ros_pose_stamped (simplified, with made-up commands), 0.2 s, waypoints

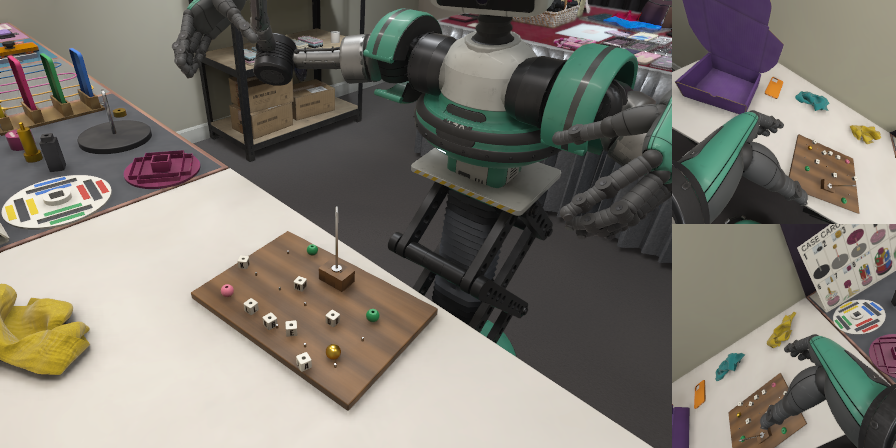R 501 -227 344, 37 77 -52, 77 -56 -29, 96, tips 15 -12 123, 21 106 124, 4 106 125, -13 107 122, -28 104 102. L 425 315 301, 30 -76 -58, -80 -53 29, 96, tips 15 12 123, 21 -106 124, 4 -106 125, -13 -107 122, -28 -104 102. Camera 932 464 557, -58 -58 -57, -70 71 0
right_pose: {position: {x: 0.5008, y: -0.2269, z: 0.3440}, orientation: {x: -0.806, y: -0.332, z: -0.364, w: 0.329}}
right_gripper: {position: 0.0960}
right_thumb: {thumb_x: 0.0149, thumb_y: -0.0120, thumb_z: 0.1231}
right_index: {index_x: 0.0211, index_y: 0.1056, index_z: 0.1242}
right_middle: {middle_x: 0.0039, middle_y: 0.1063, middle_z: 0.1253}
right_ring: {ring_x: -0.0126, ring_y: 0.1067, ring_z: 0.1216}
right_little: {little_x: -0.0281, little_y: 0.1043, little_z: 0.1022}
left_pose: {position: {x: 0.4249, y: 0.3150, z: 0.3014}, orientation: {x: 0.813, y: -0.361, z: 0.326, w: 0.321}}
left_gripper: {position: 0.0960}
left_thumb: {thumb_x: 0.0150, thumb_y: 0.0120, thumb_z: 0.1231}
left_index: {index_x: 0.0211, index_y: -0.1056, index_z: 0.1242}
left_middle: {middle_x: 0.0040, middle_y: -0.1062, middle_z: 0.1253}
left_ring: {ring_x: -0.0126, ring_y: -0.1069, ring_z: 0.1215}
left_little: {little_x: -0.0281, little_y: -0.1044, little_z: 0.1022}

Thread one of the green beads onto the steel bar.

right_pose: {position: {x: 0.5010, y: -0.2269, z: 0.3435}, orientation: {x: -0.806, y: -0.332, z: -0.364, w: 0.329}}
right_middle: {middle_x: 0.0039, middle_y: 0.1043, middle_z: 0.1253}
left_pose: {position: {x: 0.4251, y: 0.3150, z: 0.3009}, orientation: {x: 0.813, y: -0.361, z: 0.326, w: 0.321}}
